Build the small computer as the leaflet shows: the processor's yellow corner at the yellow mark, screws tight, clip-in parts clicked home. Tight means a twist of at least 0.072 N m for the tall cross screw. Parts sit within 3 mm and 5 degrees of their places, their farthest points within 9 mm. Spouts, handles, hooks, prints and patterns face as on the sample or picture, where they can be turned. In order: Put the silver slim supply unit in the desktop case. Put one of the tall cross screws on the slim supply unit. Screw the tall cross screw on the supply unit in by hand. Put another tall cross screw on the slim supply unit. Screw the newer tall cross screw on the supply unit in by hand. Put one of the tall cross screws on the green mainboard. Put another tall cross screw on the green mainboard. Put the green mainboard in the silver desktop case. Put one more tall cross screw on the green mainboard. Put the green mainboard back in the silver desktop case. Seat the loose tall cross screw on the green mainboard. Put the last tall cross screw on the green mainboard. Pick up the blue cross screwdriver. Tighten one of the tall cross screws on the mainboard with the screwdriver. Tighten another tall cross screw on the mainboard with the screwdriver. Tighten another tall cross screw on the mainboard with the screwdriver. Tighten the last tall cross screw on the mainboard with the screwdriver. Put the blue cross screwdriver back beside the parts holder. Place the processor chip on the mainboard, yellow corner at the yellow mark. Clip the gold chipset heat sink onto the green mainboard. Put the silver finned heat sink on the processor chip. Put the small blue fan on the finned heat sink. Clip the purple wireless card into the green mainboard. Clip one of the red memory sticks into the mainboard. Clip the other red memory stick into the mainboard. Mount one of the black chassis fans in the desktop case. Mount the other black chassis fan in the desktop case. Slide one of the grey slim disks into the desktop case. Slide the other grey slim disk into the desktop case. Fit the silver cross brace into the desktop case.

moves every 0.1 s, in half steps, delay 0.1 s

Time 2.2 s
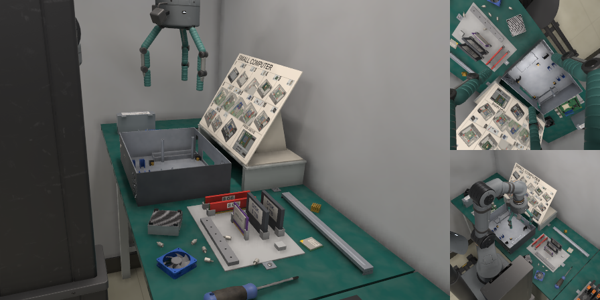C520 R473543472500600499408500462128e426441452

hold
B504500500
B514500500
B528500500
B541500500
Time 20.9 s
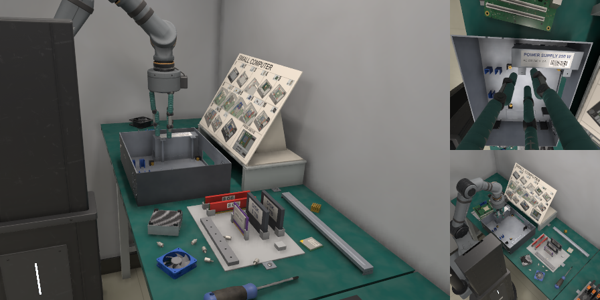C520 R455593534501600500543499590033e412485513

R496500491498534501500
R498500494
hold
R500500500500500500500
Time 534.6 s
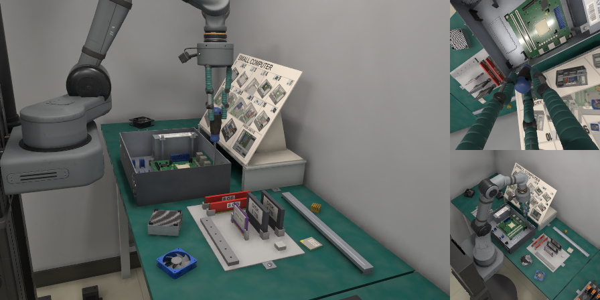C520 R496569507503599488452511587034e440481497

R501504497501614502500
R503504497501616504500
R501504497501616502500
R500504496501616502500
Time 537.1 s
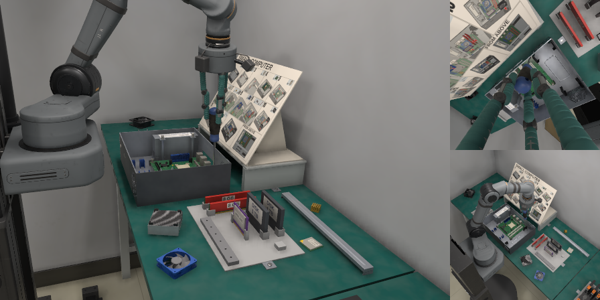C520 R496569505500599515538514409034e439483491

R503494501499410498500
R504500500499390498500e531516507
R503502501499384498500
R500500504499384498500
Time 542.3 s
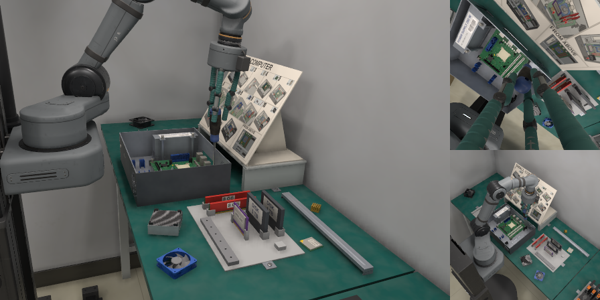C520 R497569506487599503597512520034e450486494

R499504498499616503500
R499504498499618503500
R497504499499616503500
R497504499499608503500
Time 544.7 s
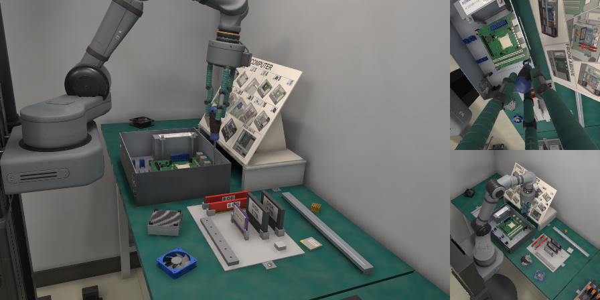C520 R497568507490599494564511576034e449484497

R496500501499384498500e470492506
R494498502499386498500
R496498501499386498500
R498498501499384498500
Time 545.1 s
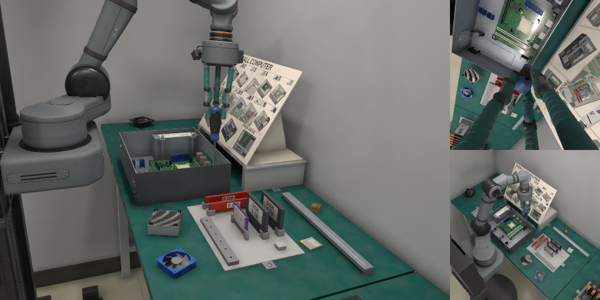C520 R496568507499599488484512598034e443482498

R499500498498384501500
R497500497497386499500
R499500496499386498500
R499498498499384498500e475492486
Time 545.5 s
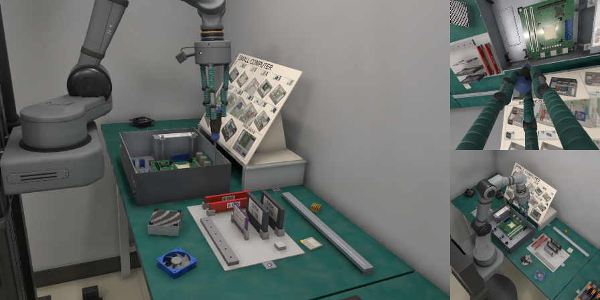C520 R496568507509599491416513552034e436479495

R499498498497384499500
R499498498497394499500
R501500497499432498500
R501500497500474500500
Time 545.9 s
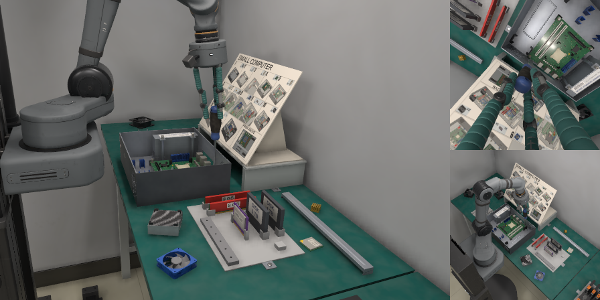C520 R495568506514599501405514473034e432477492

hold
hold
hold
R500500500
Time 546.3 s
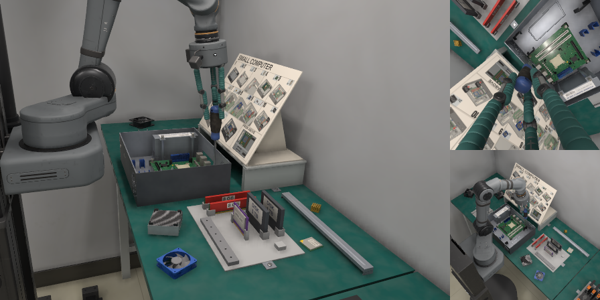C520 R495568506514599502408514462034e432477491

R498504501
R498508501
R498512501500508500500
R498508501501548502500
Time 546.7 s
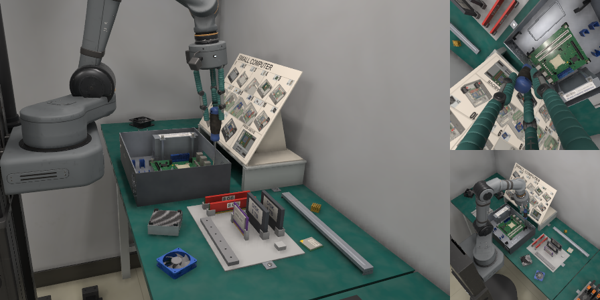C520 R495569506514599502408513463034e432477491

R499504503501590502500
R500504504501612504500
R501506502501616504500
R503506501501618504500
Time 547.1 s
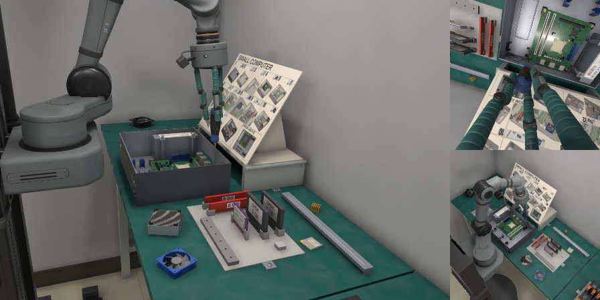C520 R495569507512599494404513526034e433478494

R502506499501618502500
R502506499501618502500
R502506499501618502500
R501506497501618502500
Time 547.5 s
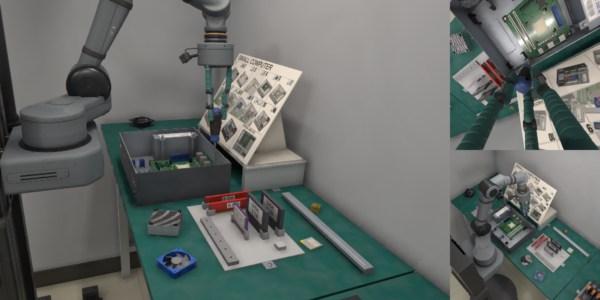C520 R496569507503599488457512590034e440480497

R501506497503616501500e529518503
R501506497503618501500
R501506497501618502500
R501506497501618502500
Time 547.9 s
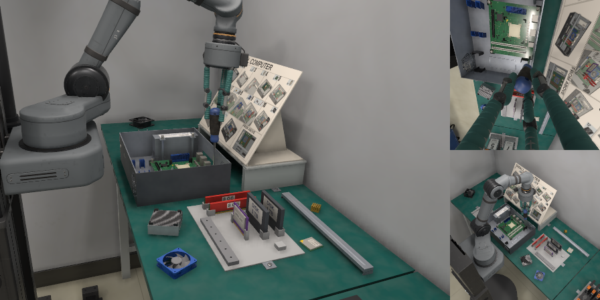C520 R496569507493599491540511591034e447484498

R501506497501618504500
R501506497501618502500
R500506496501616502500
R499506496501616502500
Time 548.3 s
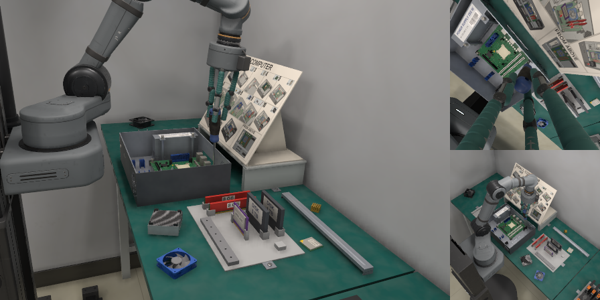C520 R497569506488599501595511529034e450485495

R499506498501618502500
R499506498499618503500e473502492
R499506498500618504500
R499504498500616504500
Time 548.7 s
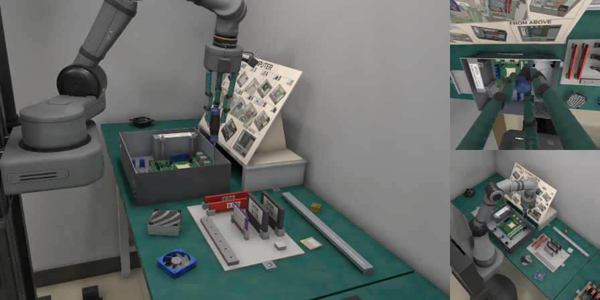C520 R496569506493599512584512447034e446485492

R497504499499608503500
R497504499499570503500
hold
R502504499
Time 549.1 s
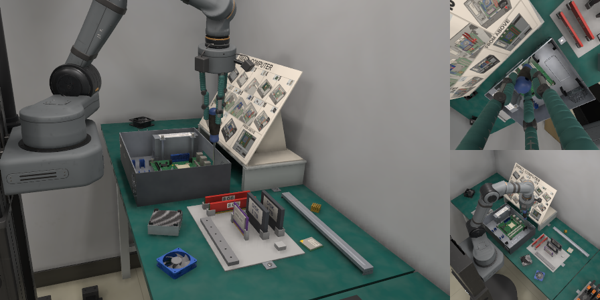C520 R496569506500599515537513408034e439483491

hold
hold
R499496498
R499490498498494501500
